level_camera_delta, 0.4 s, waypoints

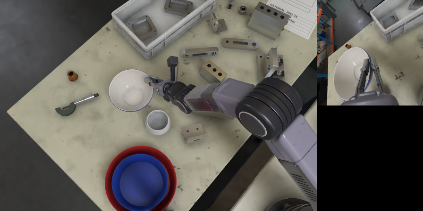R -34 815 378, -54 62 57, 82 24 51, 5. Camera 1860, -1 94 34, 100 1 0

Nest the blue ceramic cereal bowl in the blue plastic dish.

R510487336500476501495
